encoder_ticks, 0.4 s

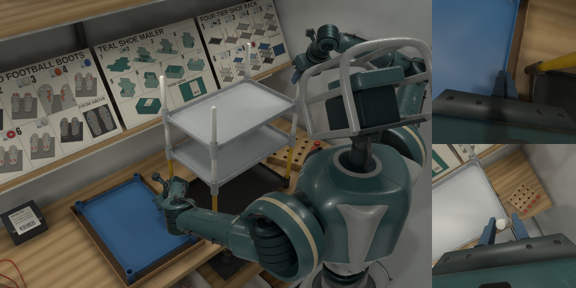R joints 131 68 -99 113 89 -96 58, 452 -343 496, 48 -14 -87, -28 -96 0, 34. L joints 66 10 -101 43 54 -39 54, 668 115 39, 54 -2 -84, -4 -100 0, 3. Torso joints 506. Base. Camera -271 666 1127, 60 -52 -60, -66 -75 -1
3533,2823,919,3334,3057,961,2712,34,2799,2162,902,2539,2663,1609,2667,3,506,0,0,2048

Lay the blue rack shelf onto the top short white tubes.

3615,2792,979,3295,3141,856,2701,74,2878,2252,870,2750,2629,1511,2763,0,506,0,0,2048
